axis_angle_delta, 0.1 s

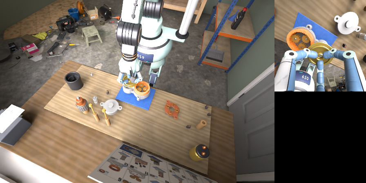R 396 39 925, 1 -1 -100, 1 -100 1, 17, tips 0 -17 132, 14 8 132, -15 9 133. Base. Camera 782 206 1438, -54 -17 -82, -36 93 4

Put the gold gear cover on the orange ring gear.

position: -0.3 4.8 0.6; rotation: 0.99 0.11 -0.06 0.5; gripper: 0.3; thumb: 0.0 0.9 -0.5; index: -1.1 -0.7 -0.8; middle: 1.2 -0.8 -0.9
